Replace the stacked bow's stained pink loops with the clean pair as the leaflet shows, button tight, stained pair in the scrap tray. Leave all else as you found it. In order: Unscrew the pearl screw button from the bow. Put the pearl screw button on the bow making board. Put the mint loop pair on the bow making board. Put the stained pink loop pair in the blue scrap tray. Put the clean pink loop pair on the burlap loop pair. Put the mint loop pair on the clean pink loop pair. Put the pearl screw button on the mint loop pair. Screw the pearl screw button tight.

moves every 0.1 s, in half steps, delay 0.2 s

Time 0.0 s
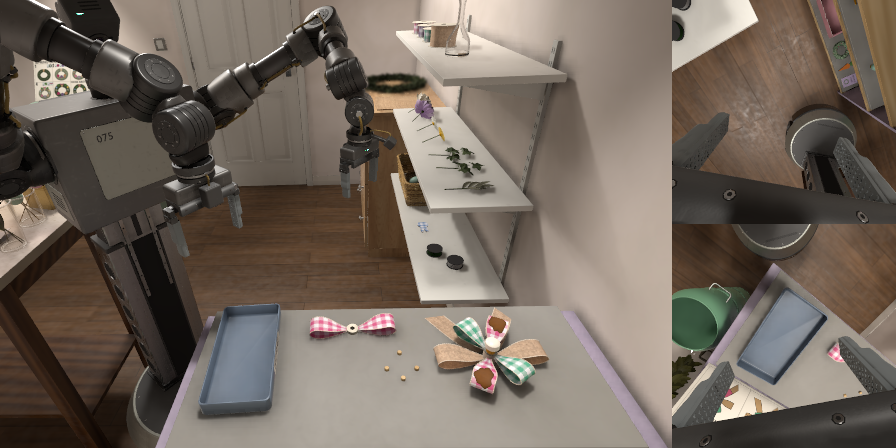C532 R437604405500600500566500575110e378502402 L514624491500600500434500425110e495531545

hold
B500500504
B500500513
B500500527
L500500504 B500500542
R502500506 B500500554
L500500506 B500500564
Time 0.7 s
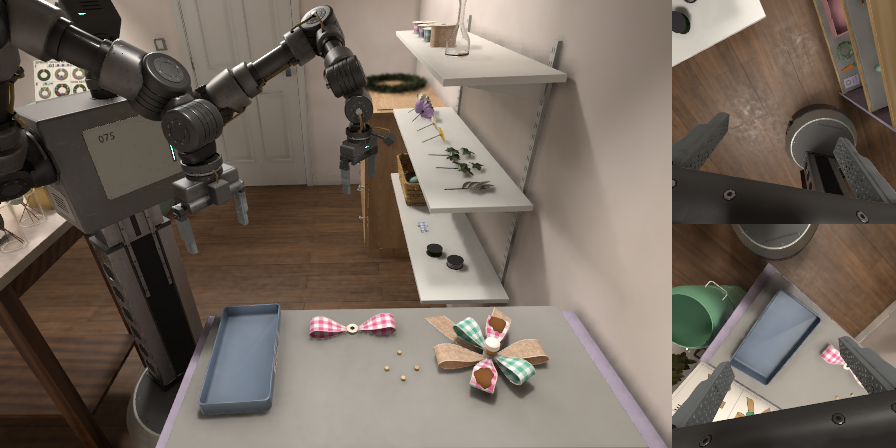C532 R443604410500600500561500579110e384502404 L513624501500600500439500421110e491531554

R502498504 L500500504 B500500571
B500500577
L498498502 B500500580
B500500580
B500500578
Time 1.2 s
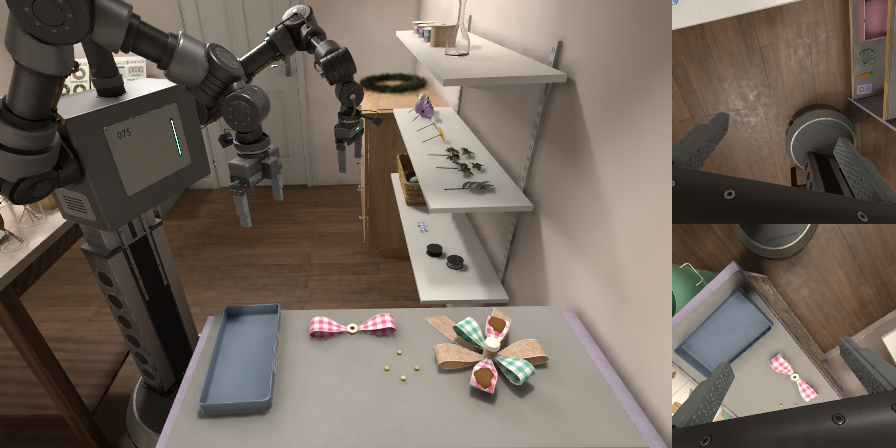C532 R462604435500600500539500592110e406502414 L507624541500600500461500408110e471531587

B500500572
L500500498 B500500565
B500500555
B500500544
B500500530
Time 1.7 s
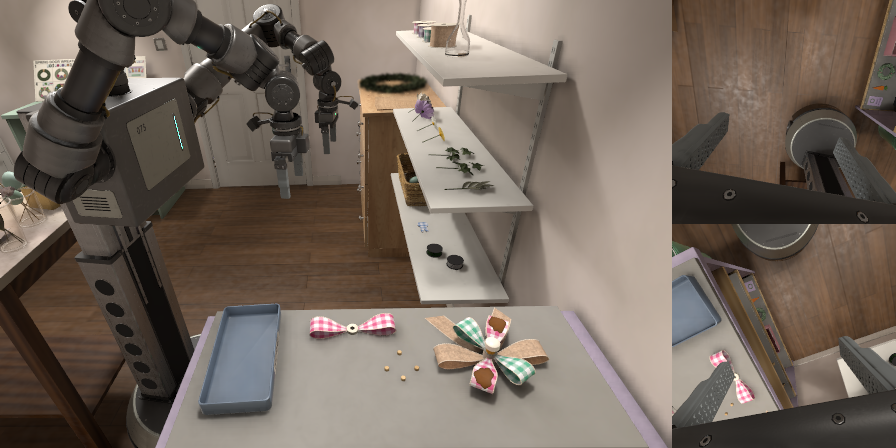C532 R473604463500600500515500599110e424502429 L490624577500600500485500401110e445531613

R498500496 L502500496 B500500516
L502500494
R500500494
L500498496
hold
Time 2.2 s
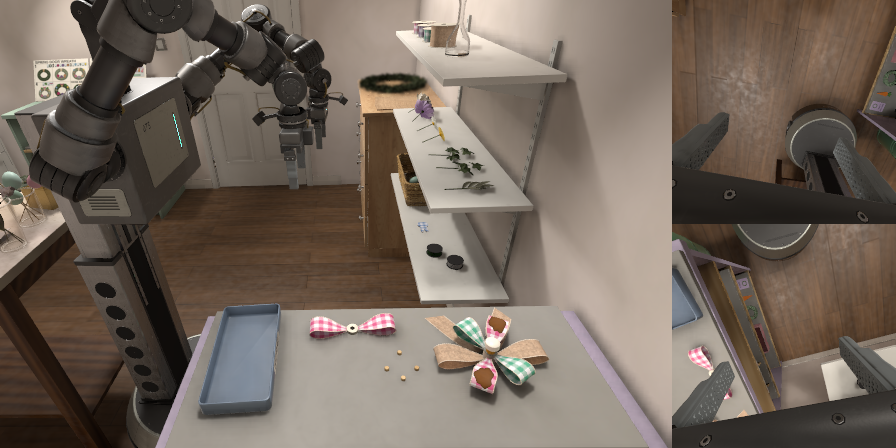C532 R474604470500600500509500600110e427502433 L486624584500600500491500400110e438531617

hold
hold
hold
hold
hold
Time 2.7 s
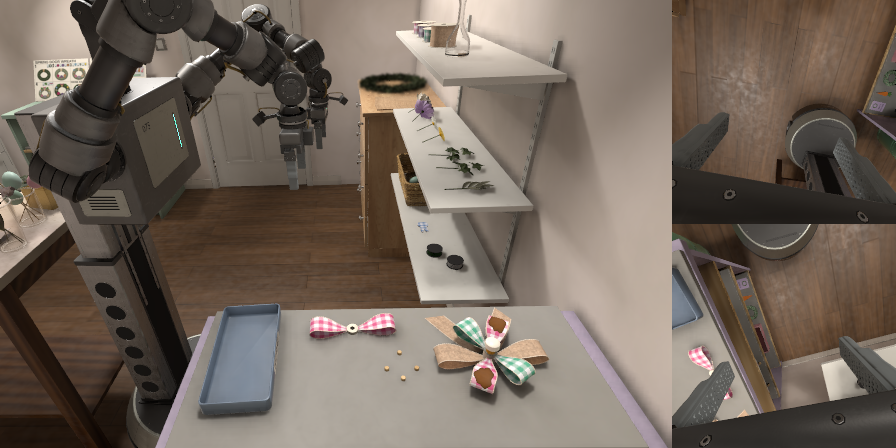C532 R474604470500600500509500600110e427502432 L486624584500600500491500400110e438531617

L498498502
L498496508
L496494514500500498500
L494490522
L492488528500500498500e476490516
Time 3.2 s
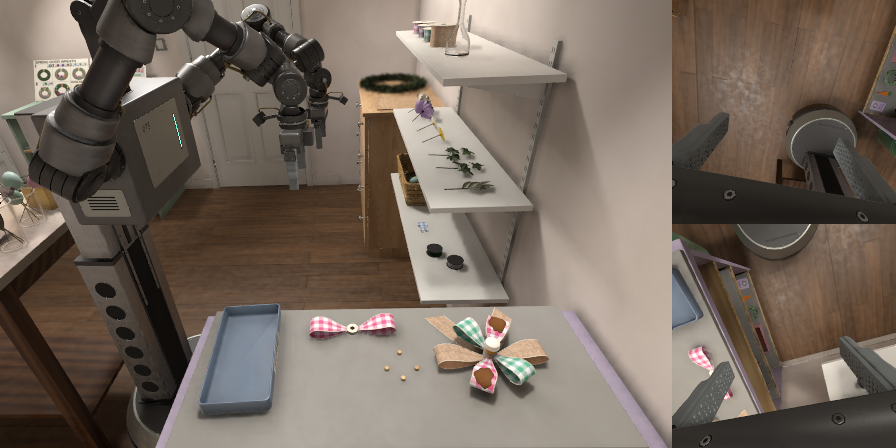C532 R474604470500600500510500600110e427502432 L486624585500600500491500400110e437531618

L488484536500498498500e470488518
L486482540500498496500e464488522
L482480546500498496500e458492528
L478480550500500496500e452492530
L474482552498500496500e446496534
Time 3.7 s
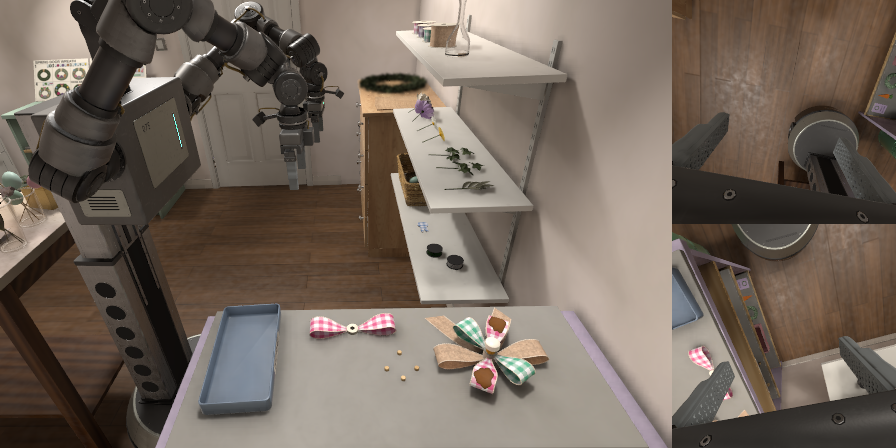C532 R474604469500600500510500600110e427502432 L483620593503600500491500400110e432529622

L470484552498500494500e442500538
L466486552496500494500e438504540
L462490550494502496500e436510540
L458496546492504496500e432516540
L456502540490504496500e432524540
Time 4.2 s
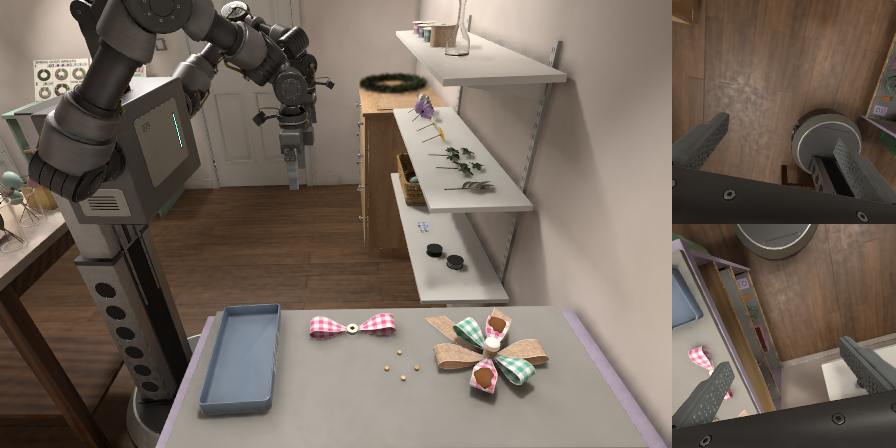C532 R474604470500600500510500600110e427502432 L476616605507600497491498400110e419529630

L456508532488506494500e432530540
L456514524486508496500e436540540
L458520512486512494500e442548538
L460526502484514494500e446556536
L464532488482518494500e452564534
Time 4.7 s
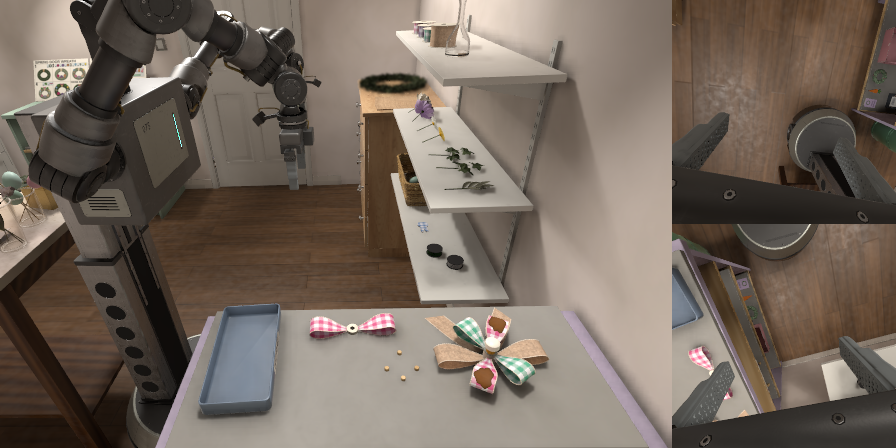C532 R474604470500600500510500600110e427502432 L465619614511598486485487402110e399538642

L470534476480522494500e462568530
L476536462478526492500e472576526
L482536450478528490500e482580522
L486534438478532490500e494584518
L492530428480536488500e508584512
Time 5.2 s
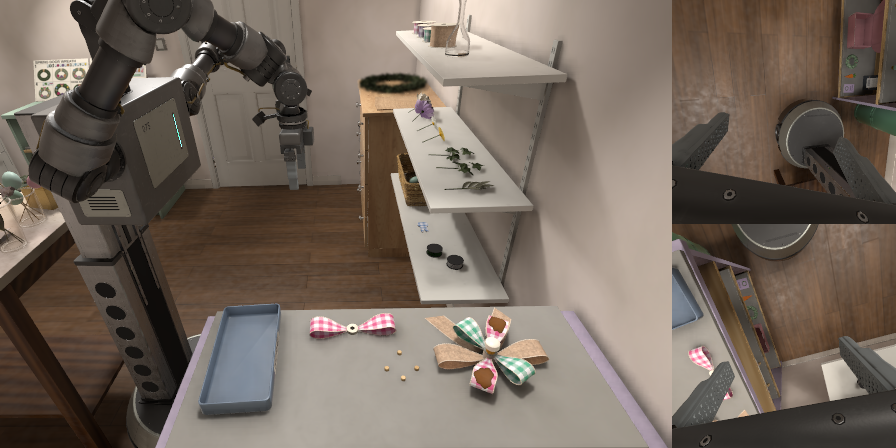C532 R474604470500600500510500600110e427502432 L458627608513593467466473410110e390555649

L496526418480540486500e520578504
L500520410480542484500e532574502
L502514406482546484500
L506508402484548482500
L504502404488550482500e562554486
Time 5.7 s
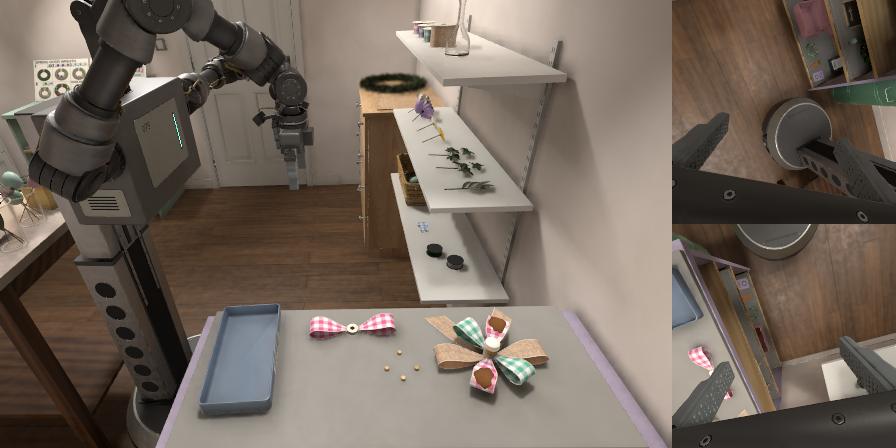C532 R474604470500600500510500600110e427502432 L457632590510586450438466429110e393570651

L504496404490552480500e570536482
L502488406492554478500e574522478
L498486410494552478500e574518474
L496482416496552478500e574510470
L494482424500552478500e572494468
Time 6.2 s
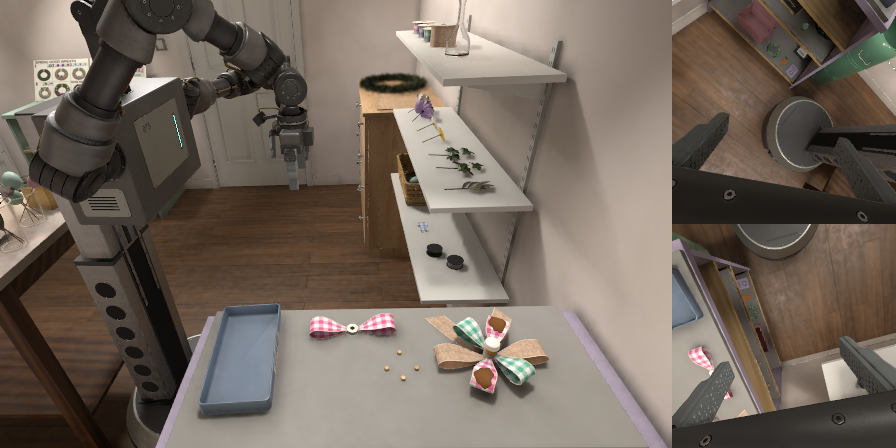C532 R474604470500600500510500600110e427502432 L458632567499580440410473465110e408582647

L492482434502552478500e572486466
L492480442504550478500e570474466
L492478450506546478500e564466466
L490484458508544478500e558460468
L490484466510542480500e554458466
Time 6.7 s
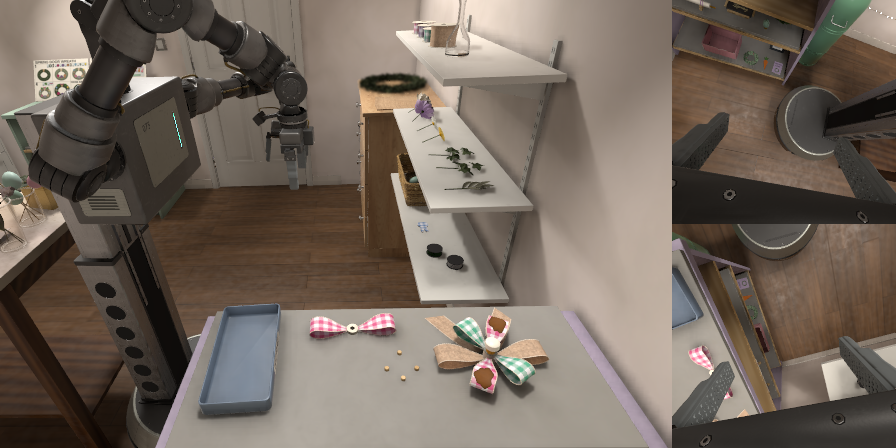C532 R474604470500600500510500600110e427502432 L456627550488582444401493510110e429579638

L490484474510540482500e546456464
L492484480512538484500e544452466
L494486486512534484500e534448468
L494488492512530486500e528452468
L496488496512526486500e522454474
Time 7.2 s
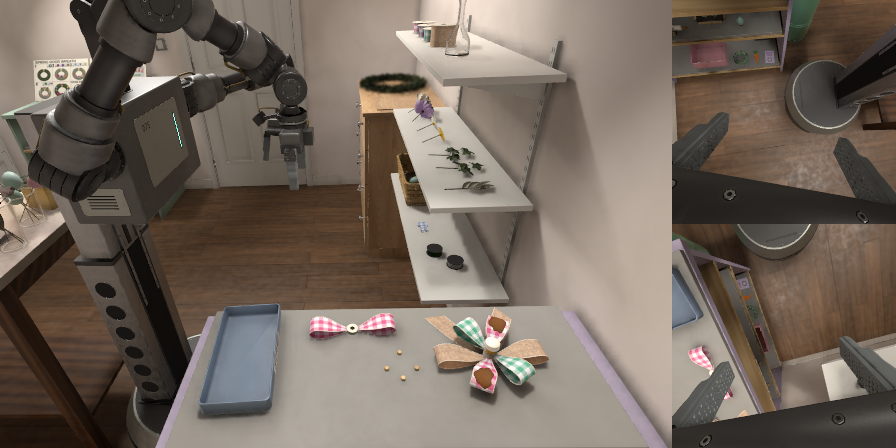C532 R474604470500600500510500600110e427502432 L454624544485589457409505542110e440568630

L496488498512524488500e520456474
L498490500512520490500e516456478
L498492502510518492500e512466480
L500492502508514492500e508470484
L498494502506512494500e506478488
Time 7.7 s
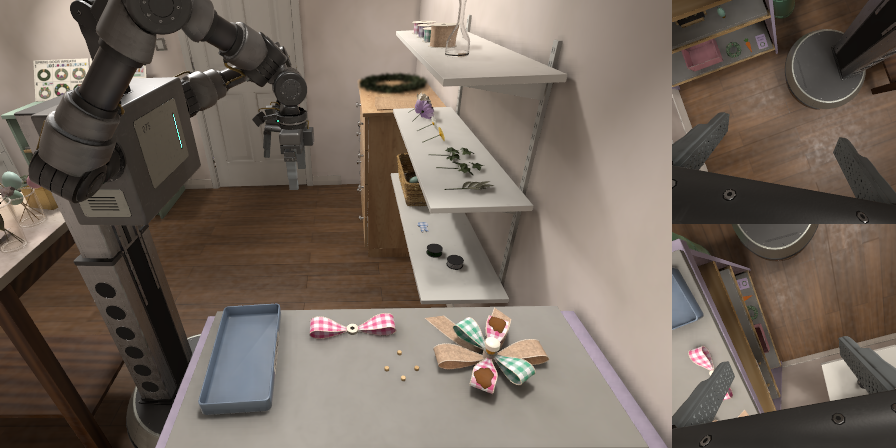C532 R474604469500600500510500600110e427502432 L453621543487594468420509559110e444558624

L500496502504508496500
L498498502504504498500
L500500500502502498500
hold
hold
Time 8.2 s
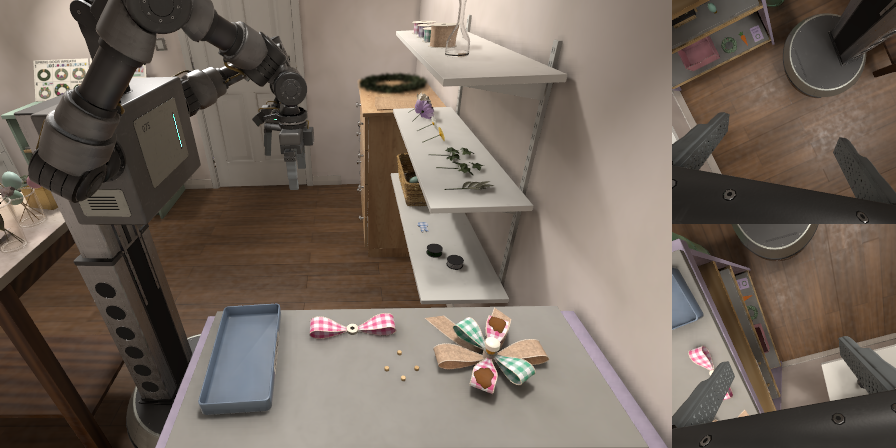C532 R474604470500600500510500600110e427502432 L453620544488595473424509564110e445554622

R496500494 L498490490502516500500e506470482
R492500488 L494480478504538498500e518450462
R484500476e496496472 L492464460506566496500e530420430
R476500462e496496454 L488456446508588494500e540416404
R466500450e492496436 L488448438508600490500e532400386
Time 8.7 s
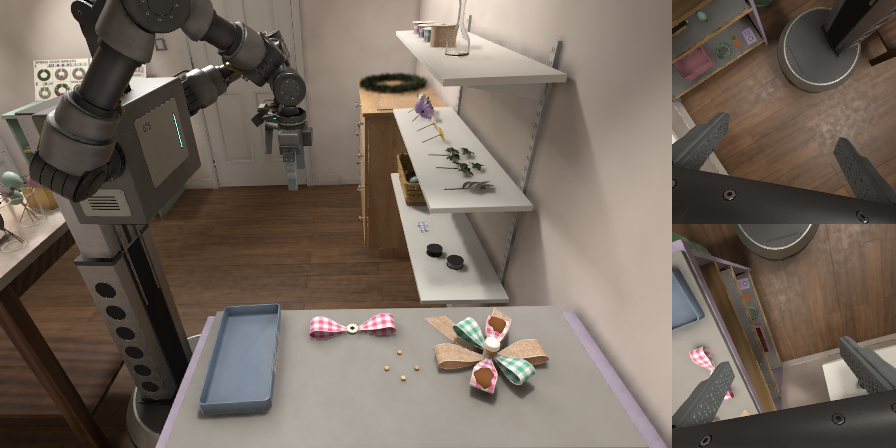C532 R473604468500600500510500600110e427502430 L452617540484596477440509580110e448546616

R458500440e492498422 L488448436506604490500e522404382
R452498434e490504408 L490448438504604488500e512412386
R450498432e486506408 L492448438502604488500e504426390
R452500430e484510408 L494448438500602488500e484418396
R452500430e484516406 L494448438498602488500e470416404
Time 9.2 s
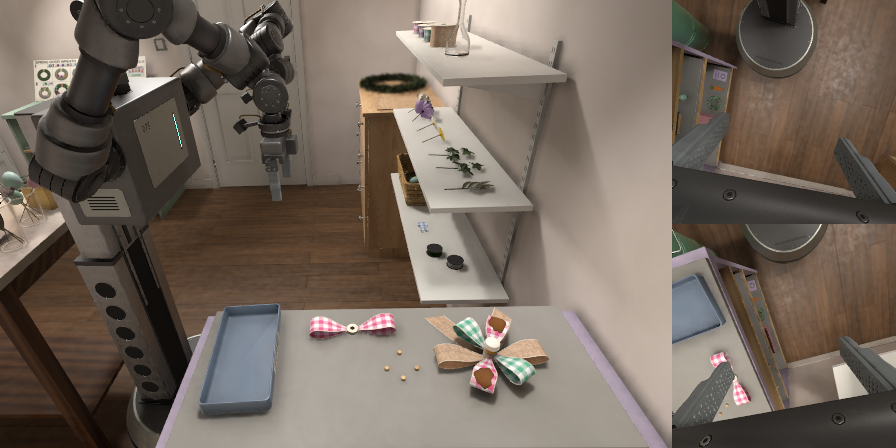C532 R463604454500600500510500600110e425502411 L450605525482598498522506597110e453525588

R452500432e484520408 L494448436496604488500e464426414
R456500436e482522416 L494448434494604490500e468444426
R462498446e482522426 L494448434492604492500e466452436
R468500454e480518440 L496448436490602492500
R474500464e482514456 L494450438490598494500
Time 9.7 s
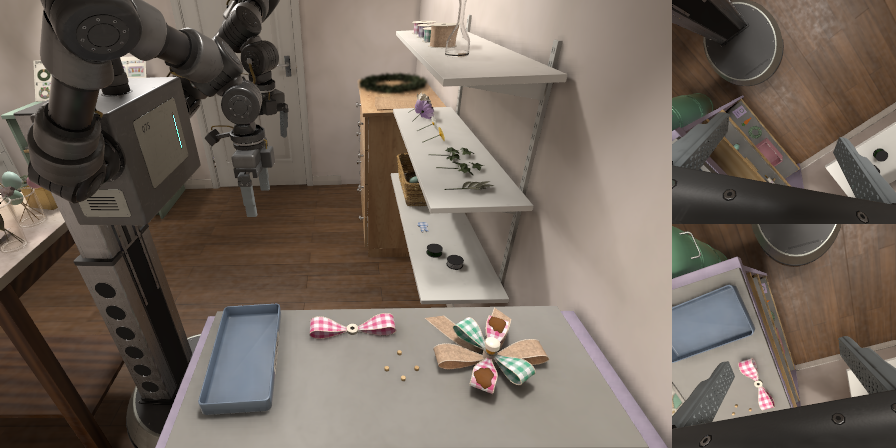C532 R452604438500600500510499600110e420506390 L449592510494600506588503547110e446508568

R480500472e486512466 L494456442490588496500
R486498482e494514472 L494466454492568496500
R490500488e500514480 L496478470494546498500
R496500494 L500488486496524500500
L502496496
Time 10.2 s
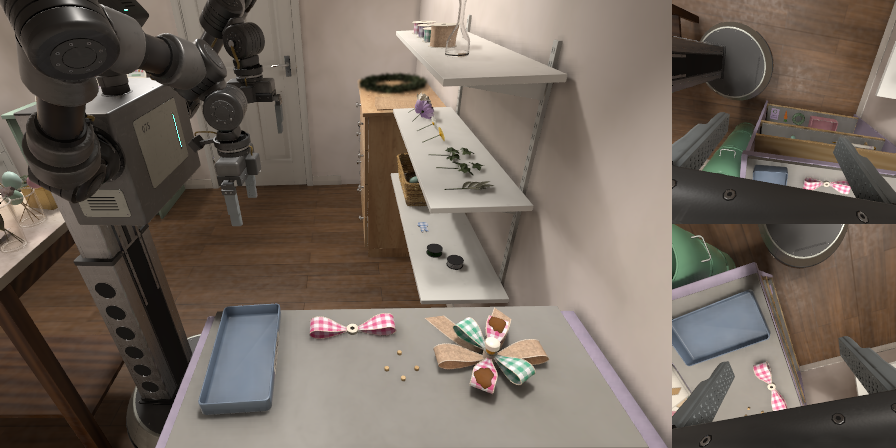C532 R448604431500600500510500600110e417510381 L447583497500600501599500483110e439502560

hold
hold
hold
B502500503
B506500511
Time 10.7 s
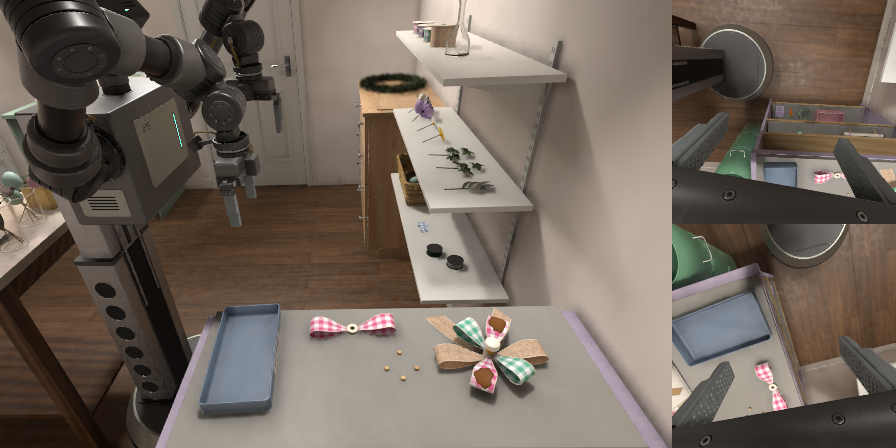C532 R448604431500600500510500600110e417510381 L448582497500600500598500479110e439502560

B513500524
B521501537
R508502506 L506502506 B529501550
R508502506 B534502559
B539502567
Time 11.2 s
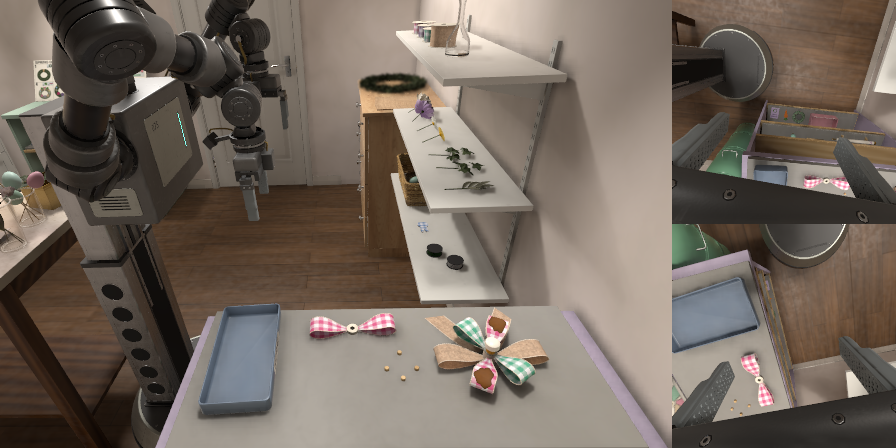C532 R461604440500600500500500600110e436510387 L454582505500600500599500489110e440502568

B543503573
B545503577
B547504582
R502500504 L500500504 B547504581
B546503578
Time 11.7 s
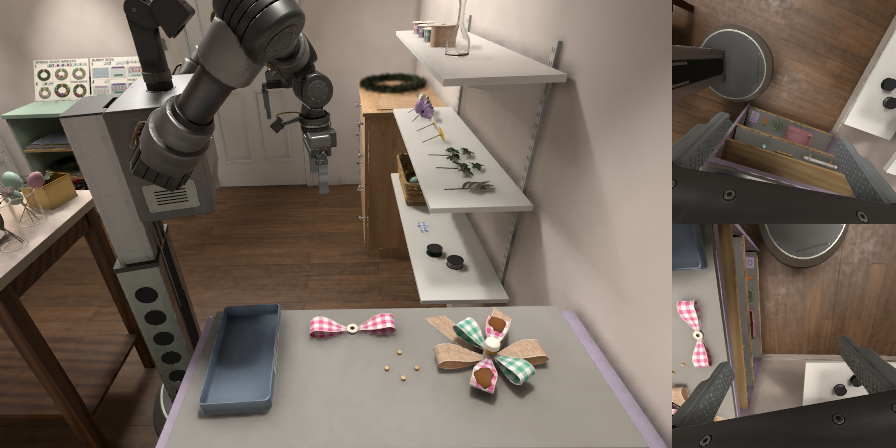C532 R494604470500600500474500596110e483510413 L470582532500600500599500516110e440502589

B543503572
R494498498 B540503569
B535502561
B529502549
B523501539
